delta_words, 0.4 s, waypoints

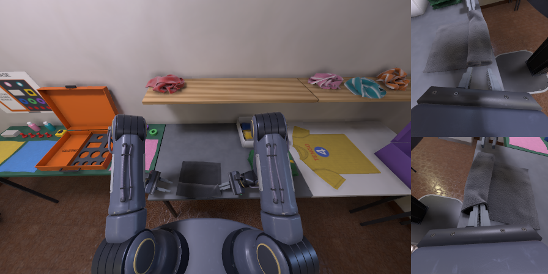R 84 743 296, -79 62 -1, -17 -21 96, 4. L -197 732 296, 79 62 0, -17 21 -96, 33. Base. Head 0 48. Camera 774, 0 74 67, 100 0 0

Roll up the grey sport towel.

R right 0 tipaway 0 close 4 L left 12 up 13 tipaway 0 close 1 B500500500 E501500
